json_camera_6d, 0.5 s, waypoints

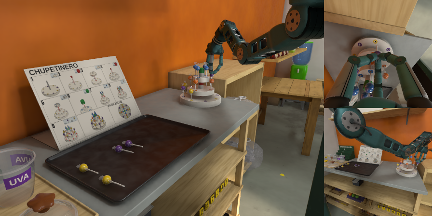R 279 -204 1392, -6 96 26, 55 25 -80, 5, tips 0 -11 152, 9 5 152, -10 6 152. Base. Camera 1237, -1 -94 -33
{"arm": {"position": [0.279, -0.204, 1.392], "rotation": [0.833, -0.099, 0.545, 0.550, 0.250, -0.797], "gripper": 0.005, "thumb": [0.000, -0.011, 0.152], "index": [0.009, 0.005, 0.152], "middle": [-0.010, 0.006, 0.152]}, "base": [0.000, 0.000, 0.000]}

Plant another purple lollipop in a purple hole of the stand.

{"arm": {"position": [0.208, -0.202, 1.416], "rotation": [0.867, -0.049, 0.496, 0.488, 0.286, -0.825], "gripper": 0.000, "thumb": [0.000, -0.008, 0.151], "index": [0.005, 0.003, 0.150], "middle": [-0.006, 0.004, 0.150]}, "base": [0.000, 0.000, 0.000]}
